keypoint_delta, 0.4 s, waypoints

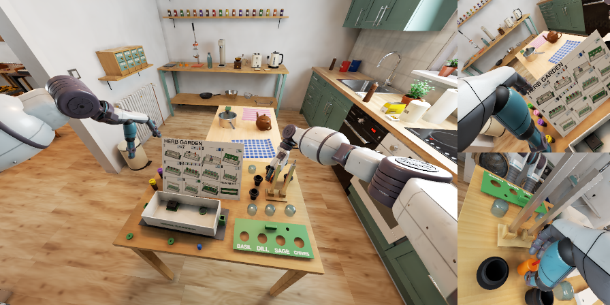R 251 656 565, -9 99 8, -64 0 -77, 39, tips 22 30 153, 33 89 154, 9 89 154. L -333 367 486, 0 100 0, -32 0 -95, 119, tips 22 14 152, 30 -130 154, 6 -130 154. Base. Camera 713, 0 65 76, 100 0 0

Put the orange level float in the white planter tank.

R500512500503500504496500495t500496501i500502501m500502501 L500500500 B500500500
